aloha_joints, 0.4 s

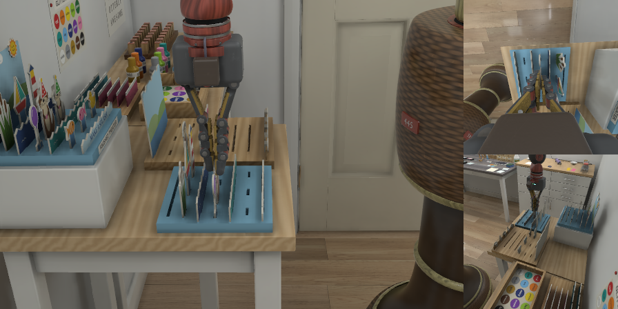R joints -17 31 29 78 0 42 -55, 642 191 887, -1 0 -100, 95 -32 -1, 1. Torso joints 250. Camera 808 943 1261, -22 -87 -43, -96 26 -4
[-0.301, 0.548, 0.499, 1.364, 0.004, 0.733, -0.952, 0.01, 0.250]

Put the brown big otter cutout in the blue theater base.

[-0.302, 0.551, 0.499, 1.362, 0.003, 0.732, -0.951, 0.12, 0.250]
